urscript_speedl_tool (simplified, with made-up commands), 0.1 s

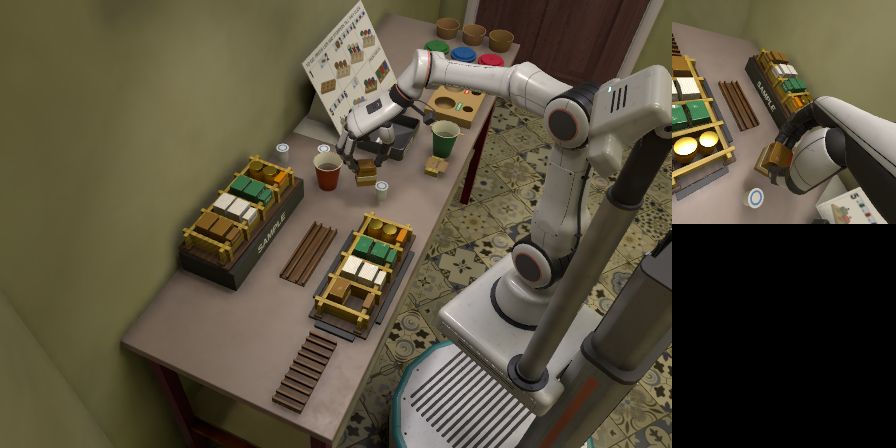R 92 1015 1123, -1 100 1, -99 0 -15, 41, tips 21 34 177, 34 96 178, 9 97 178, -14 57 91, -30 56 82. Base. Camera 1188, 1 75 67, 100 -1 0

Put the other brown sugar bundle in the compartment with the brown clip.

speedl(in_tool([0.225, 0.066, -0.007, 0.03, 0.01, -0.68]), a=5)
rq_move(185)
set_thumb([0.000, 0.000, 0.000])
set_index([0.000, 0.000, 0.000])
set_middle([0.000, 0.000, 0.000])
set_ring([0.001, -0.001, 0.010])
set_little([0.000, 0.000, 0.000])
set_base([0.000, 0.000, 0.00])
